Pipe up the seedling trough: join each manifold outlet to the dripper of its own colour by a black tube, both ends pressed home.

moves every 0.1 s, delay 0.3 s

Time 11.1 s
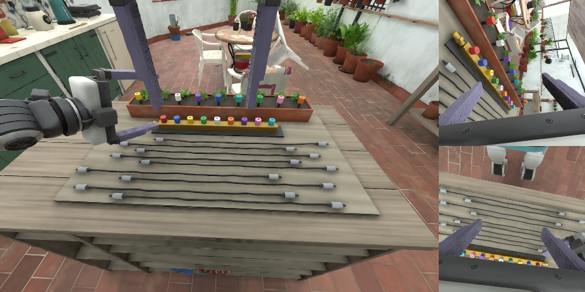C546 R493536304500600500400500499128e562482279 L454562351551533580518406527128e366546246 E500546

L535456487524521499500
L539471476522524503500
L536485472519525507500e513495523
L532500469515525511500e512494520
L528513468512524514500e513493520
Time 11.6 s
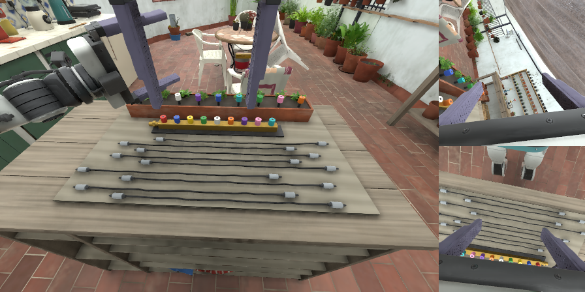C546 R493535304500600500400500499128e562482278 L473529355579485560501403475128e371544259 E500546

L523525468511523518500e513490519
L521537467510524522500e515487520
L522549463512526526500
L521561460516529530500
L512567462517530533500e532474529
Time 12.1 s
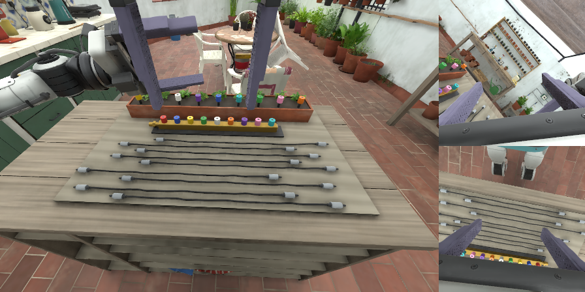C546 R493536304500600500400500499128e562482279 L490531339599496514504415448128e377541270 E500546

L496566469517530535500e533470525
L479560479515528536500e534469521
L466551489513525536500e533469516
L457540498512522536500e532470512
L452528507512520535500e532471509
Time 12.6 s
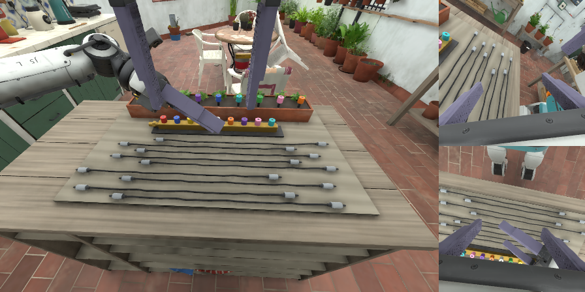C546 R493536304500600500400500499128e562482279 L497564319579553470512439422128e392530285 E500546

L452516513512517533500e530473506
L455507517512514530500e527475503
L460500520512511527500e525477501
L465494520511510525500
L469489520510508523500
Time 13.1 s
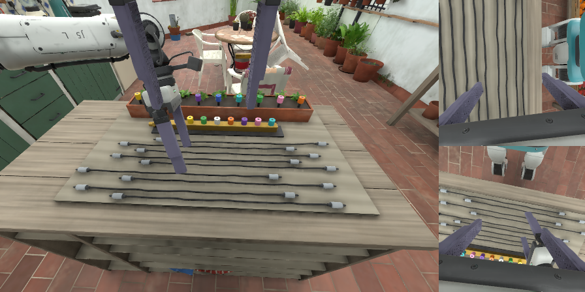C546 R493535304500600500400500499128e562482279 L477583319521592466509464407128e409514291 E500546

L472486519509507520500
L476484517508506517500
L480484515507504515500
L484484512507503513500
L487486509505503511500
